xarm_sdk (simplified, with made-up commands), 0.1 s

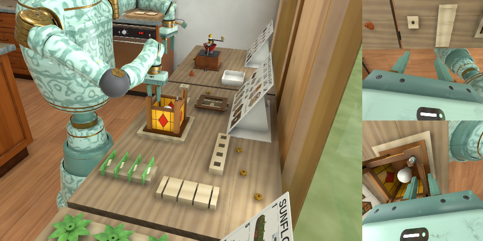R 359 16 941, 0 0 -100, -100 0 0, 28. L 305 400 1041, 2 1 -100, -24 -97 -1, 64. Base. Camera 736 -993 1468, -21 83 -51, 97 26 3
right.set_servo_cartesian([358.8, 15.7, 940.7, 180.0, 0.1, -89.7])
right.set_gripper_position(214)
left.set_servo_cartesian([304.7, 400.5, 1041.4, -179.2, -0.7, -14.1])
left.set_gripper_position(498)
base.move(0.0, 0.0, 0.0)

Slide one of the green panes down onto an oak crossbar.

right.set_servo_cartesian([359.3, 16.0, 980.8, 179.9, 0.1, -89.7])
left.set_servo_cartesian([304.7, 400.6, 1041.3, -179.2, -0.7, -14.1])
